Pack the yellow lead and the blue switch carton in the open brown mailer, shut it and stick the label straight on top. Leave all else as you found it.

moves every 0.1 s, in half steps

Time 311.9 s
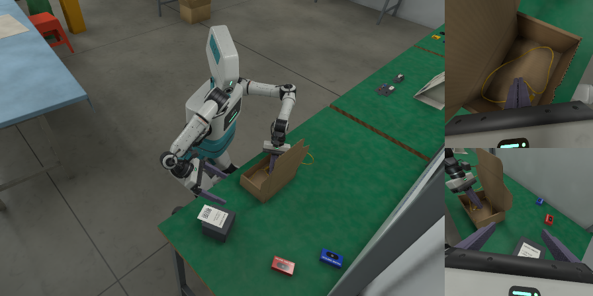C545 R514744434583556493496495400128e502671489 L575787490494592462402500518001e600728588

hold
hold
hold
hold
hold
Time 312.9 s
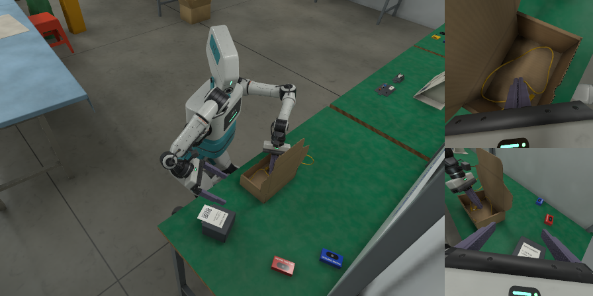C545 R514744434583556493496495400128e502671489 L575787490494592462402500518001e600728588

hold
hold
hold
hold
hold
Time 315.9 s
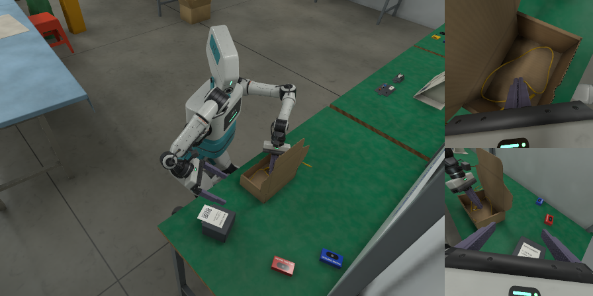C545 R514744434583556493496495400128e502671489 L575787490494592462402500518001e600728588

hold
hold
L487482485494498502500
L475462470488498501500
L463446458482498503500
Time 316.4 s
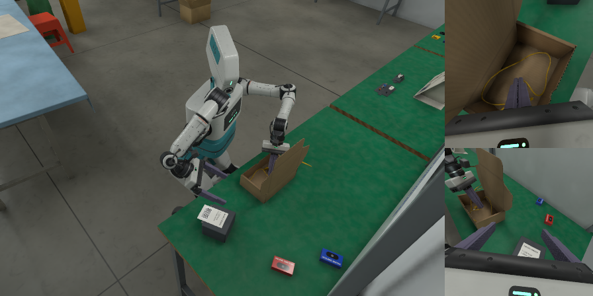C545 R514744434583556493496495400128e502671489 L573784488493591459401500517001e599727587

L459438451478496504500
L456434446478496502500
L454432447478496502500
L456430446476496503500
L456432446476496505500
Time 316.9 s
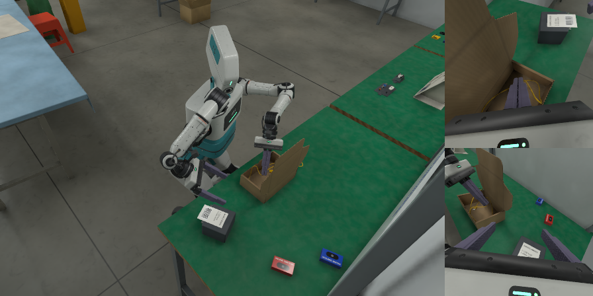C545 R514744434583556493496495400128e502671489 L560765472493579440401501513001e595721582

L455434444476496505500
L455440442476496503500
L452452439476498503500
L450470433478498502500
L452490433480500502500
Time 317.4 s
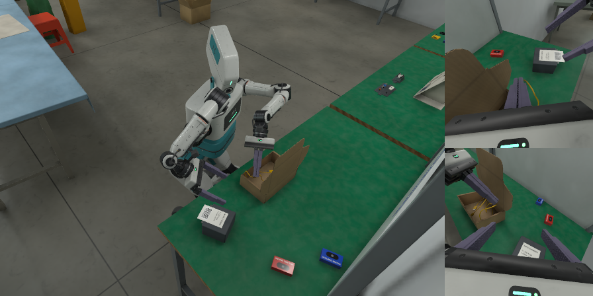C545 R514744434583556493496495400128e502671489 L549751458492566425401500510001e588718572

L456508440482500501500
L468534459486500502500
L478554481492500500500e496524487
L486560496e503524495
L490556503498500501500e506524498
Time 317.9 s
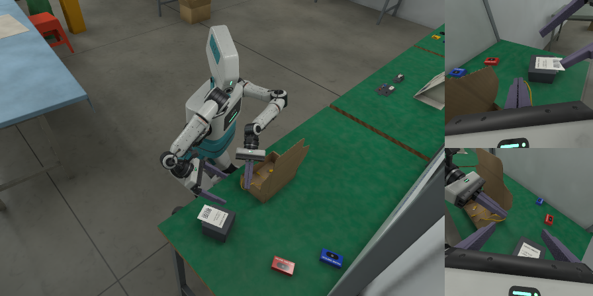C545 R514744434583556493496495400128e502671489 L539760446492556418401500510001e584724566

L495534505
hold
hold
hold
L502500499
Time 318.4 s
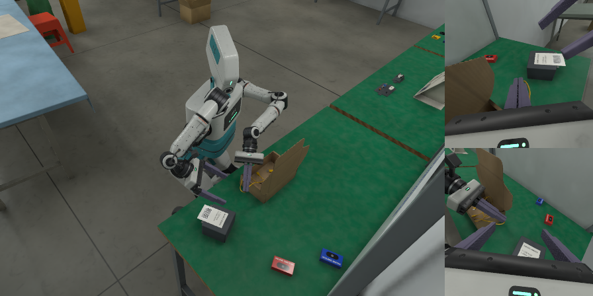C545 R514744434583556493496495400128e502671489 L538765447492556417401500510001e584726566

hold
hold
hold
hold
L518502518504500499500
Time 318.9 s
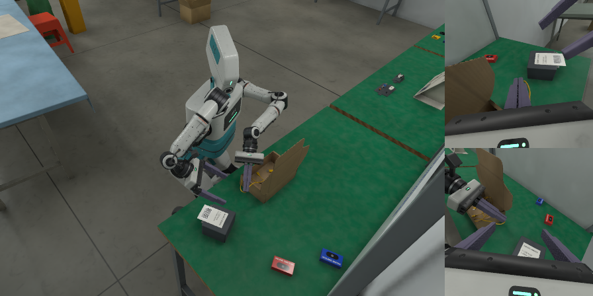C545 R514744434583556493496495400128e502671489 L538765447492556418401500510001e584726566

L538502537508498500500
L554500551510496499500
L562502559512496499500
L567502566515498500500
L567504566515498500500
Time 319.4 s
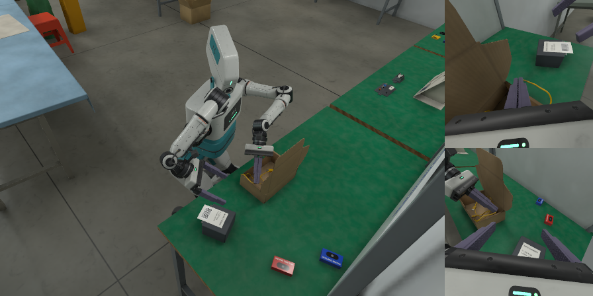C545 R514744434583556493496495400128e502671489 L551765459494563422400500507001e594723579

L564510563515496500500
L560516558516496499500e519488546
L555526549518496499500
L547538543518496499500
L542548538518494499500
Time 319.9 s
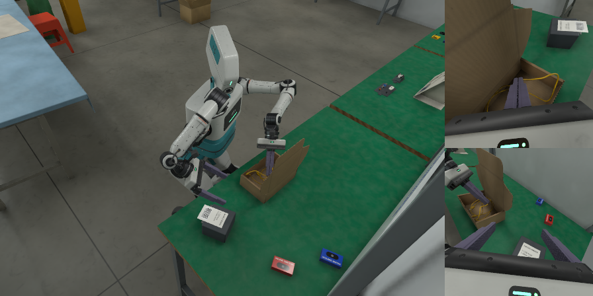C545 R514744434583556493496495400128e502671489 L569771476497575433400500503001e599722591

L538552533518494499500
L538552531518494499500
L536550531516496499500
L531544529515496500500
L524534520513496501500
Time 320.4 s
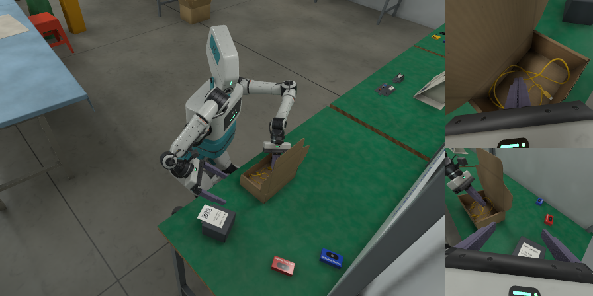C545 R514744434583556493496495400128e502671489 L579784485500584446400500499001e601726593

L513518511
hold
L501500502
hold
hold
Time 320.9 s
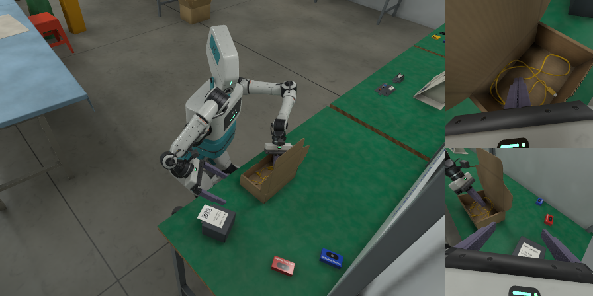C545 R514744434583556493496495400128e502671489 L581787486501586448400500498001e601726593

hold
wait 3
L500500500500500500515
hold
hold
hold
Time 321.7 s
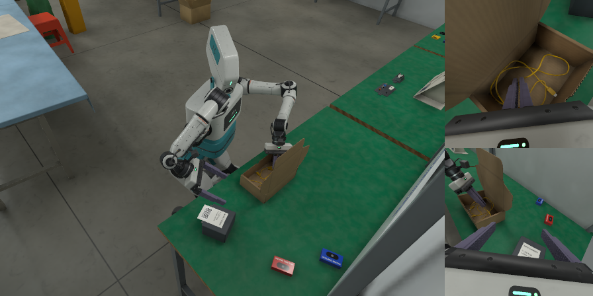C545 R514744434583556493496495400128e502671489 L581787486501586448400500498015e601726593

hold
hold
L500500500500500500508
hold
hold
hold
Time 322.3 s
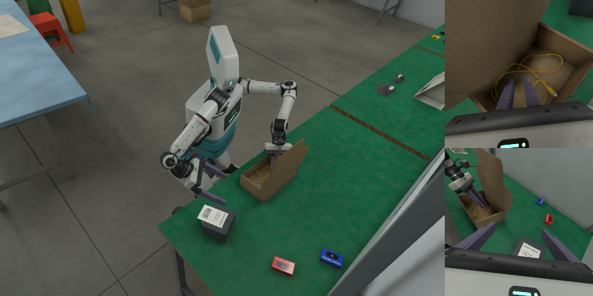C545 R514744434583556493496495400128e502671489 L581787486501586448400500498024e601726593

L499494504
L499484511
L496464524
L493440541
L492424552
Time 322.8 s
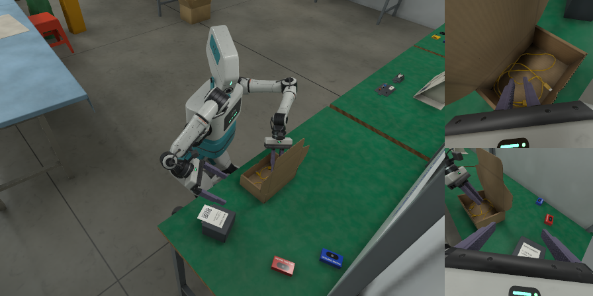C545 R514744434583556493496495400128e502671489 L580779492501585448400500498024e602722598

L490416561
L496420568
L506432573500496500500
L521450581500492500500e498478580
L534468592500488500500e497490592
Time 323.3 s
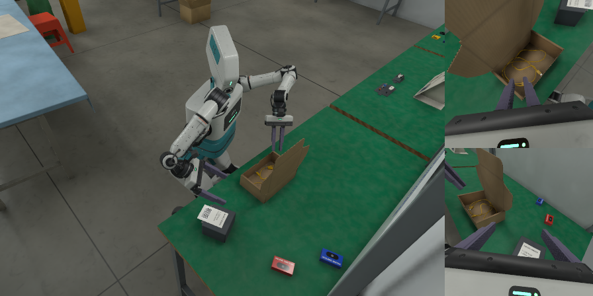C545 R514744434583556494496495400128e502672489 L580760509503585447400500496024e602714617

L544480598500486500500e495504599
L549488598501486502500e491514600
L549490600501486502500e484520598
L550490602500486500500e476522598
L549490600500484500500e469522596
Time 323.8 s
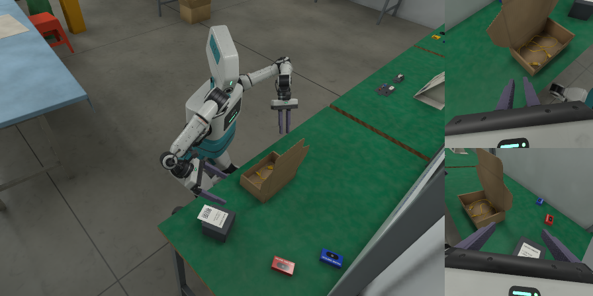C545 R514744434583556494496495400128e502671489 L594755538510584447402500481024e599718645

L549490598500484500500
L544490589500486500500
L538492576502490499500
L527494551502492499500
L512498521
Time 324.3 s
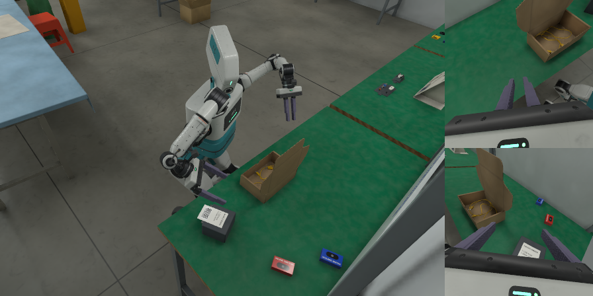C545 R514744434583556493496495400128e502671489 L604752559516584448404500471024e590724664

hold
hold
R495476481497512511494
R487450460494526523485
R483430449490534532500
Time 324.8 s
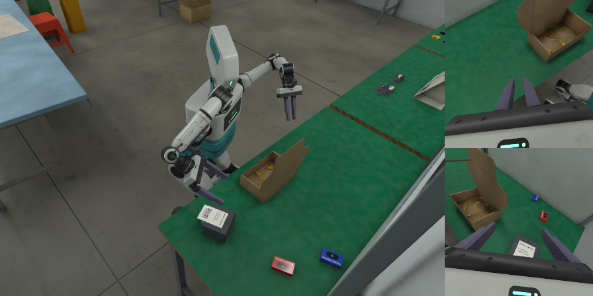C545 R513739430577562485487492401128e507672494 L605752560517584448405500469024e590724664

R478418438488540539476
R477410434486544539500
R475408434486546539490
R473406435486546539500
R473406435486544539493
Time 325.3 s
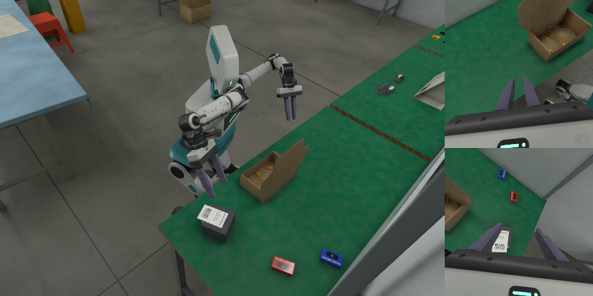C545 R507717414540580455458473413094e524680503 L605752561517584448405500469024e590724664

R473412441487544541500
R473422449485544542500
R476442465483542542500
R478460479483540542500
R482470488481538545500
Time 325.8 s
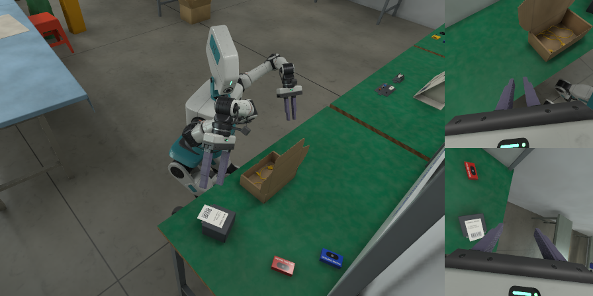C545 R500696402486578439444443440087e534692497 L605752560517584448405500469024e590724664

R484476494480538545497
R485478500480538545500
R486478502481538545500
R488476503481538545500
R489476505481540545500
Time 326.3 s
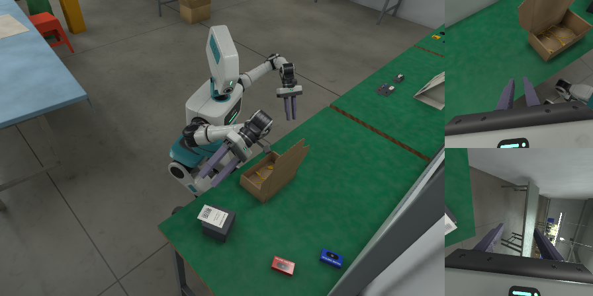C545 R496688401431545443462411475084e546713491 L605752560517584448405500469024e590724664

R491474505482538547500
R493474506482538547500
R494472508481538545500
R496472509481538545500
R499472511481538545500
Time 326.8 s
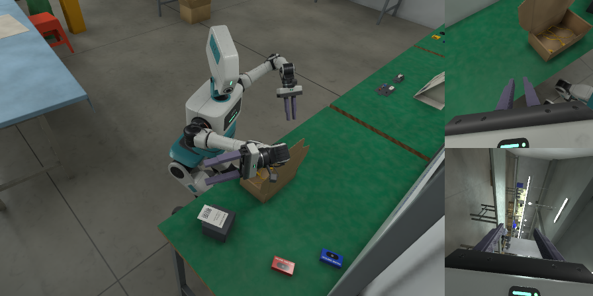C545 R494681404405500470500400499084e545732477 L605752560517584448405500469024e590724665

R501474510481538545500
R503474512481538545500
R508474512481538545500
R515476515482536547500
R519478517483534549500
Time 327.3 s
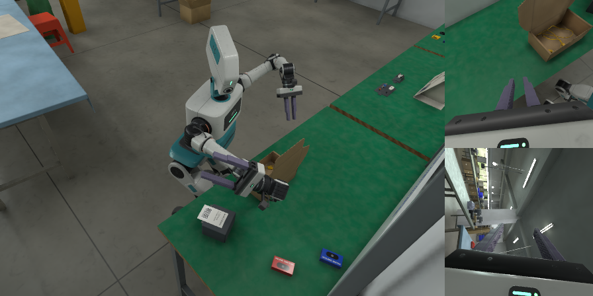C545 R496674407410456508544411509084e534745459 L605752560517584448405500469024e590724665

R526480518483532549500
R530482518483532549500
R533484520483532551500
R533486520481530551500
R534486517481530549500
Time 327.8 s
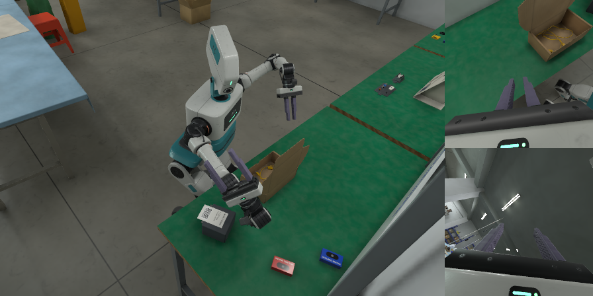C545 R505669412447425540582443502084e518755447 L605752560517584448405500469024e590724665

R533488515482530547500
R531492514487528541500
R524494512488522532500
R514496504493512519500
R504500501
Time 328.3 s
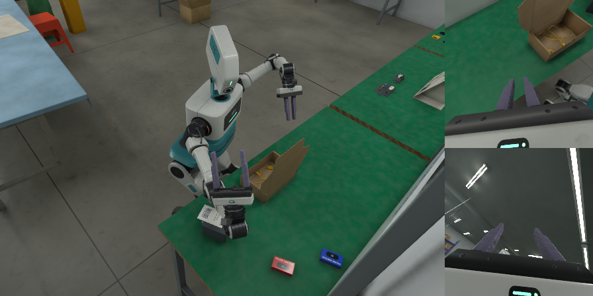C545 R512667415484420557595472488084e504756440 L605752560517584448405500469024e590724665

hold
hold
hold
hold
R526520497495510512500
R554542493490520524500
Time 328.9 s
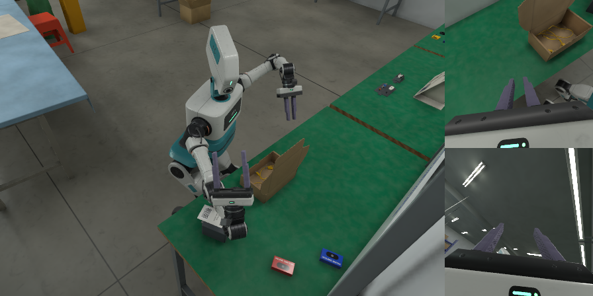C545 R515669415489420559596476485084e503757439 L605752561517584448405500469024e590724664

R576560489486528533500
R590570489484532540500
R596578487483534542500
R598582485481536543500
R597584483481538545500
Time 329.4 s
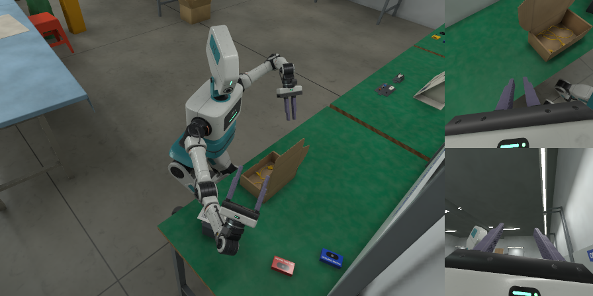C545 R539688411535434566590506458084e494753436 L605752560517584448405500469024e590724665

R595586482481536545500
R594586480481536545500
R594586480481536545500
R593588478481536543500
R593586476481538543500
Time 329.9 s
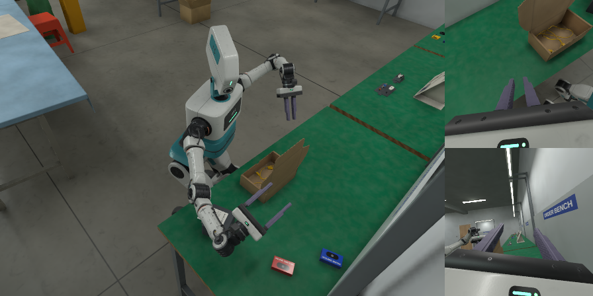C545 R565712406577469555563529428084e487757435 L605752560517584448405500469024e590724665

R591586476481538545500
R589588475481536545500
R588588473483536542500
R586588472483538542500e498506501
R584588472483538542500
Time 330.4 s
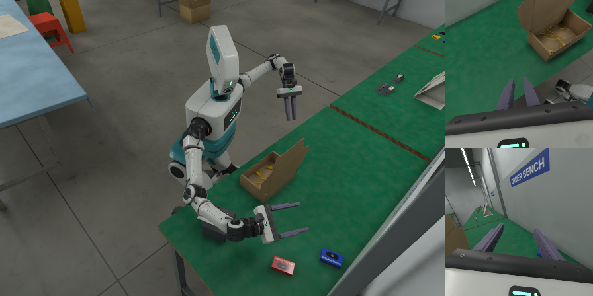C545 R587735399595509529525533409084e483759435 L605752560517584448405500469024e590725664

R582584473483538542500
R580584473483538542500
R580584473483536542500
R578582474483536542500
R574576475482536540500
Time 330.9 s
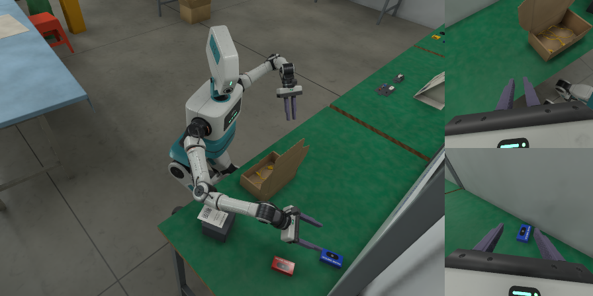C545 R610762390584553489478515404084e496754437 L605752560517584449405500469024e590725664

R562562478485532533500
R549548484487526527500
R527526492492516515500
hold
R502498501
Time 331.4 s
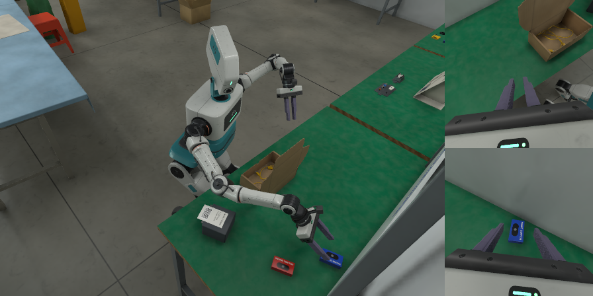C545 R620773386568567469458499409084e511749442 L605752560517584448405500469024e590725664

hold
R504502501
R508518498
R513538494
R517550493500502500500 L500500500
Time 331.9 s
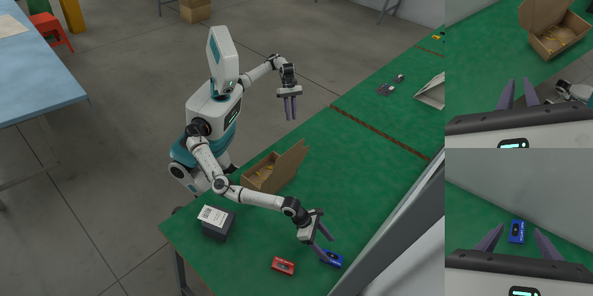C545 R622776386568566469458500409084e513751443 L605752560517584448405500469024e590725664

R519554493
R516550491
R513544494
R509534495
R510526497
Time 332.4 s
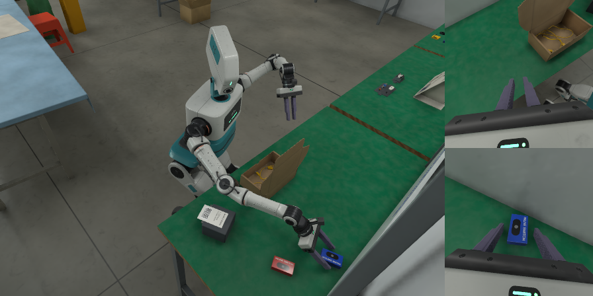C545 R626790384568566468458500409084e518754446 L605752560517584448405500469024e590725664

R505514496
hold
hold
R502508499501500502492
hold
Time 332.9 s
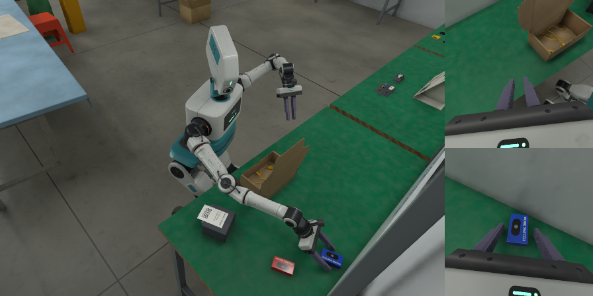C545 R626791383568566468458500409084e519753447 L605752561517584448405500469024e590725664

hold
hold
hold
R499508498501500502492
hold
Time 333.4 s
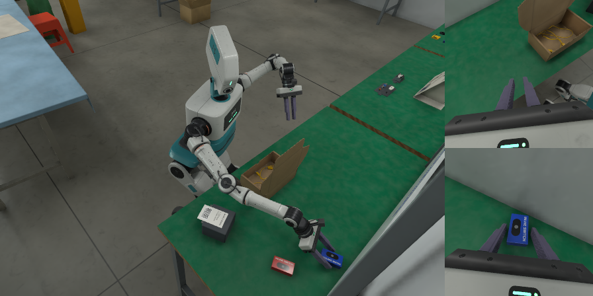C545 R627791384568566468458500409068e519753447 L605752561517584448405500469024e590725664

R500508500500500500492
hold
R499508498501500502492
hold
R500508500500500500492
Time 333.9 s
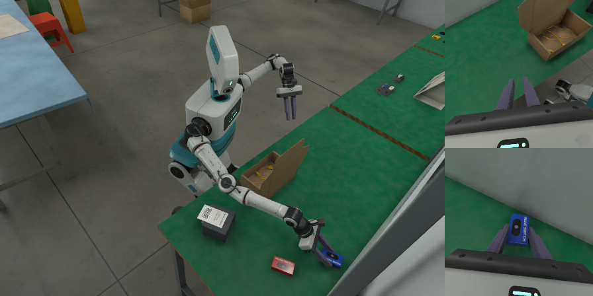C545 R627791384568566468458500409050e519753447 L605752561517584448405500469024e590725664

hold
R499508498501500502492
hold
hold
hold
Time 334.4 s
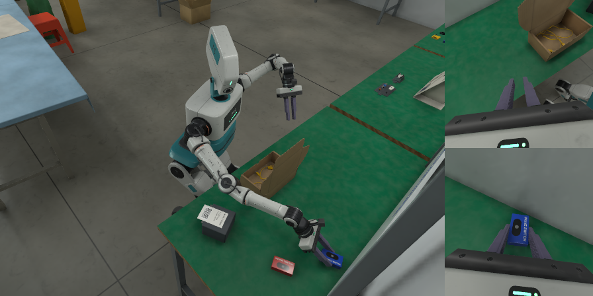C545 R627791384568566468458500409049e519753447 L605752561517584448405500469024e590725664

R498480501
R495450504
R490418509
R487408514
R485418515
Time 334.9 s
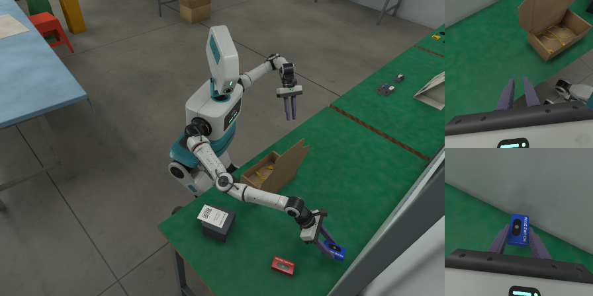C545 R624773386567567468458500409049e517748445 L605752560517584448405500469024e590725664

R487434514
R493462506
hold
hold
hold
B499500499
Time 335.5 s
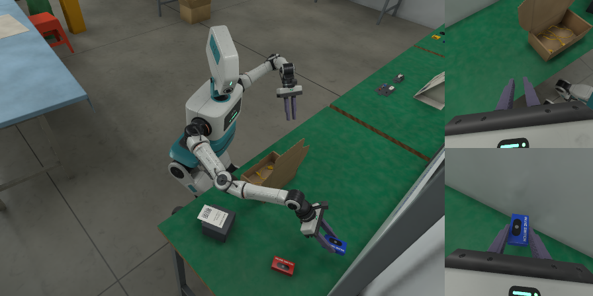C545 R623767387567567468458500409049e515745444 L605752560517584448405500469024e590725664

B495500491
B487500477
R496498499 B479501461
R493498498 L498498499 B472501447
B467502438
